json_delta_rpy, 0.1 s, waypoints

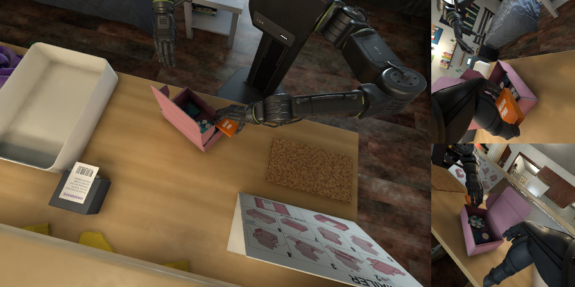R 506 -172 170, 9 18 -98, 78 60 18, 77, tips 13 -6 105, 17 84 106, 3 85 106, -11 85 102, -23 84 88. L 555 116 92, 37 -2 -93, -2 100 -3, 65, tips 13 -3 105, 17 -80 106, 4 -81 105, -11 -76 102, -23 -76 91. Base. Camera 815 220 711, -28 -15 -95, -63 77 6

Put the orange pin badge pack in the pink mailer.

{"right": {"position": {"x": 0.2, "y": -0.3, "z": -0.2}, "rotation": {"roll": -0.1, "pitch": 0.2, "yaw": 0.2}, "thumb": {"thumb_x": 0.2, "thumb_y": 0.6, "thumb_z": 0.3}, "index": {"index_x": 0.0, "index_y": -0.1, "index_z": 0.0}, "middle": {"middle_x": 0.0, "middle_y": -0.1, "middle_z": 0.0}, "ring": {"ring_x": 0.1, "ring_y": -0.3, "ring_z": -0.3}, "little": {"little_x": -0.2, "little_y": 0.3, "little_z": -0.4}}, "left": {"position": {"x": 30.6, "y": -59.2, "z": 2.4}, "rotation": {"roll": -0.2, "pitch": -0.4, "yaw": -2.5}, "grip": 0.62, "thumb": {"thumb_x": 0.2, "thumb_y": -14.3, "thumb_z": -0.4}, "index": {"index_x": 0.1, "index_y": 8.7, "index_z": 0.8}, "middle": {"middle_x": 0.6, "middle_y": 5.0, "middle_z": 0.0}, "ring": {"ring_x": 0.0, "ring_y": 0.2, "ring_z": 0.0}, "little": {"little_x": 0.1, "little_y": 0.1, "little_z": -0.5}}, "base": {"forward": 0.0, "left": 0.7, "turn_left": 0.0}}
